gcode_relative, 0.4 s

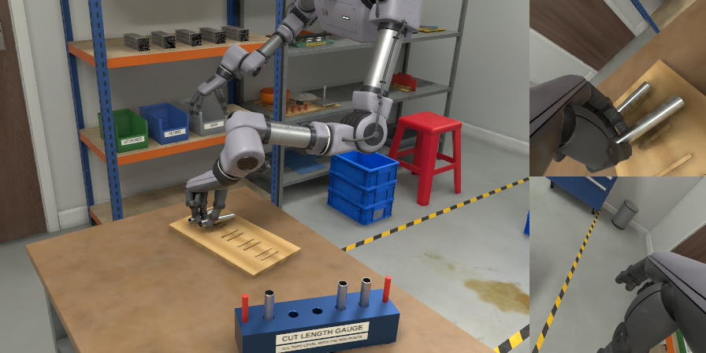R 323 -453 63, 0 0 -100, 100 0 0, 96, tips 15 -12 123, 26 105 124, 5 106 125, -16 106 122, -40 102 103. L 529 275 43, 17 8 -98, -43 90 0, 10, tips 15 -34 124, 22 -59 125, 5 -59 125, -12 -41 58, -27 -38 53. Base. Camera 789 1317 631, -33 -85 -41, -94 35 2

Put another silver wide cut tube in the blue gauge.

T2 G91 G1 X-20.6 Y-9.3 Z31.8 A11.8 B-23.6 C-2.4 S0.1
T2 M100 (ring) -0.1 -0.5 -1.0
T2 M100 (little) -0.2 -1.0 -2.2
